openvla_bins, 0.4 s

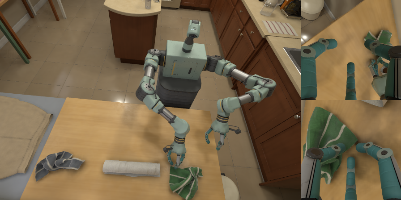R 146 375 936, -10 96 26, 1 -26 97, 25, tips 0 -21 147, 18 10 147, -18 10 146. L 375 253 925, -10 94 32, -2 32 -95, 60, tips 0 38 146, 33 -19 147, -33 -19 147. Base. Camera 1848, 7 -57 -82

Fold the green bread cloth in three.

128 134 124 128 128 128 45 128 128 128 128 128 128 128 128 128 128 128 128 128 128 128 108 128 128 128 128 128 128 128 128 128 128 128 128
